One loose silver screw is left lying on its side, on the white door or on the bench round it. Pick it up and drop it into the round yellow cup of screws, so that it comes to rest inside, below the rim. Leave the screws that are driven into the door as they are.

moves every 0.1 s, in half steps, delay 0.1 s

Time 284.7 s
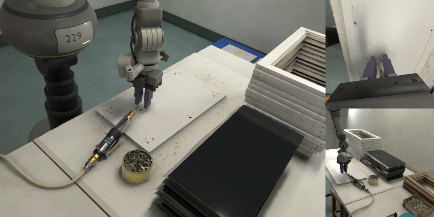C539 R498642426500600500589501455022e484503451

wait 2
R501504498
R503508499
R504512497
R504512497
R500512496
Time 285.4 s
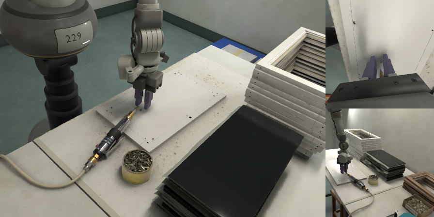C539 R499643426500600500589500455022e484505450

R496512494
R495512493
R495512493
R496512494
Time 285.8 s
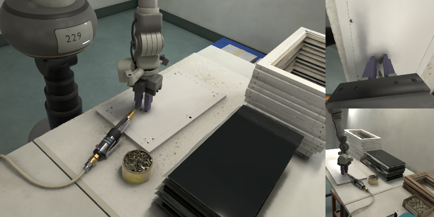C539 R498646425499600500589501455022e484507449

R500500500
hold
hold
hold
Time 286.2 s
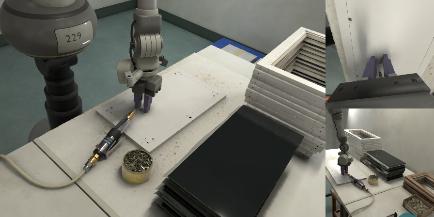C539 R498646425500600500589500455022e484507448

hold
hold
R500500500500500500484
hold
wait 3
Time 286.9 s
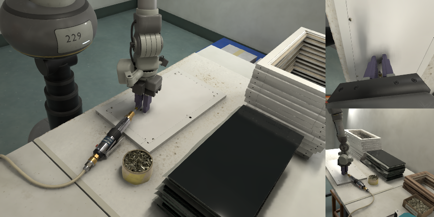C539 R498646425500600500589500455007e484507448

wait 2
R501494503
R502484505
R505470509
R506458512
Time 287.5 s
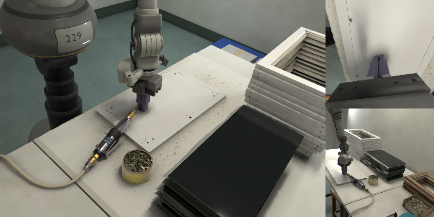C539 R499645425500600500589500455005e484506449

R505452513
R507448514
R504460511500500500500
R503476508
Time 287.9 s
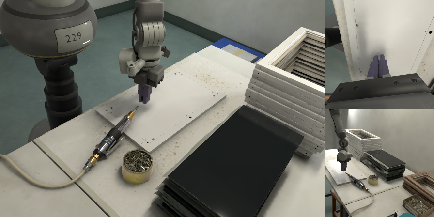C539 R499638427500600500589500455005e483500453

hold
hold
R500500500
hold
R500496496501502498500
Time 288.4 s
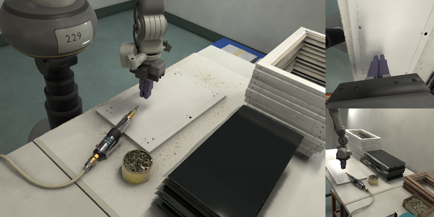C539 R500635428500600500589500455005e483497455

R499488488502508496500
R500480478503518493500
R499472464506526487500
R499468451508532484500
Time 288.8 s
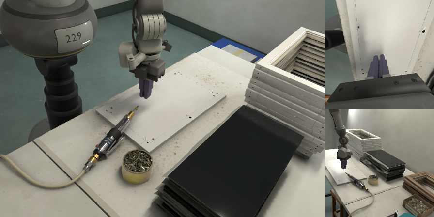C539 R500633426502600501587499451005e482496453

R497470441509536482500
R496474434509540482500
R498478430509540482500
R499482428509542482500
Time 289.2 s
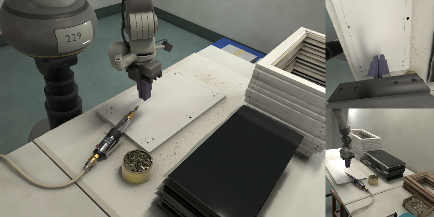C539 R500628417512599504575494434005e473493444

R499486428509540480500
R497488428509540480500
R498492426508540479500
R498494426507540481500
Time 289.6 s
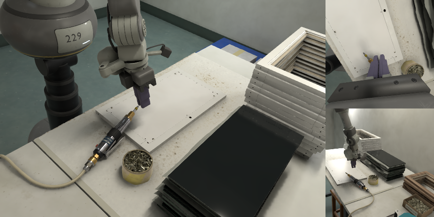C539 R499626405523597505556491418005e464494435

R498498426507540481500
R496500425509540482500
R497502423509542480500
R497504423509542480500
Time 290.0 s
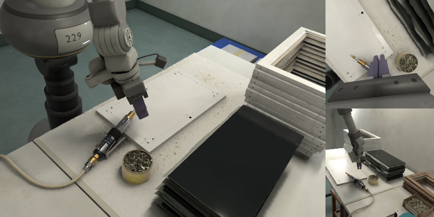C539 R499625393534594503534490407005e456497427

R498508426508540479500
R498512426507540481500
R497516428507540481500
R496520429509540482500
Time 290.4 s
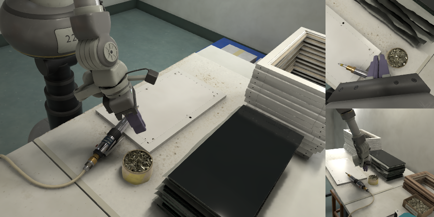C539 R499627380545589498510493401005e449503420

R495522436507538481500
R496522447505532485500
R497520459503524488500
R500514473503516493500
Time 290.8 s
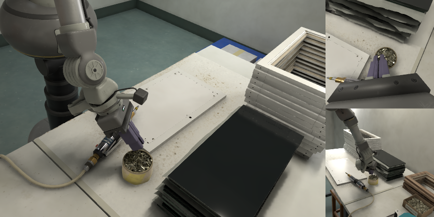C539 R498630368552585491487498401005e443510414

R500510487502510496500
hold
hold
hold
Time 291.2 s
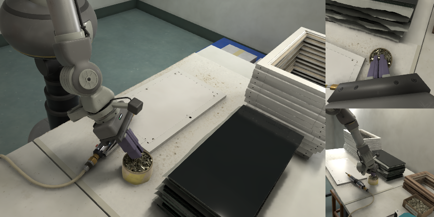C539 R498632365554583488480500402005e441513412

R506516496
R513534495
R516544494
R512544497
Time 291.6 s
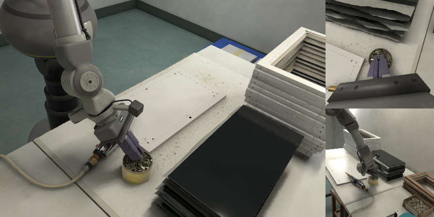C539 R499635365554583489480500402005e442516412

R507540499
R504536500
R504512500
R504490502502500501510
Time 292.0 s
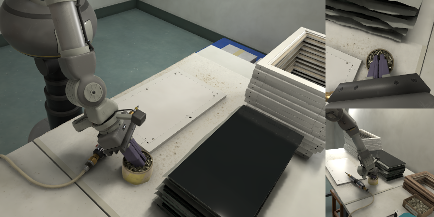C539 R500640364555583488480499402005e442521410

R502484501502500501504
hold
hold
hold
